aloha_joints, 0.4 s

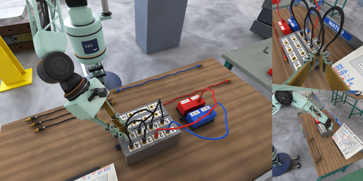R joints 12 52 83 53 38 -100, 1050 -51 147, 40 42 -82, 72 -69 0, 14. Torso joints 153. Base. Camera 1355 -116 721, -63 26 -73, 41 91 -3
[0.213, 0.911, 1.445, 0.933, 0.657, -1.748, 0.08, 0.153, 0.000, 0.000, 0.000]

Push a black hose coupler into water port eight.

[0.214, 0.912, 1.445, 0.940, 0.660, -1.761, 0.15, 0.153, 0.000, 0.000, 0.000]
